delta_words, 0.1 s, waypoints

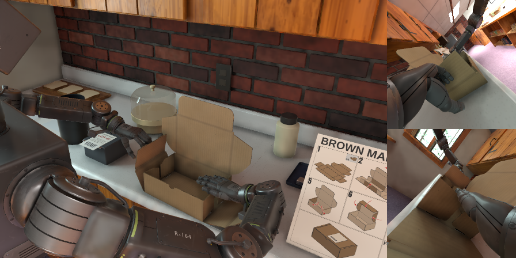R 64 673 809, -39 88 28, -62 -47 62, 23, tips 38 89 63, 23 121 81, 4 129 86, -15 122 82, -33 104 70. L -181 601 980, 41 88 -22, -78 47 42, 54, tips 13 -6 104, 18 -72 105, 3 -73 105, -10 -74 102, -23 -75 91. Base. Camera 1589, 0 46 89, 100 0 0

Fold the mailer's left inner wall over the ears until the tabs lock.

R left 2 down 10 near 3 tipnear 1 open 4t510496501i500499500m500499501r500500500l499497503 L right 47 up 6 near 31 tipnear 3 cw 1 tipright 5 open 1t500500500i500499500m500501500r500500500l500501500 B500500499
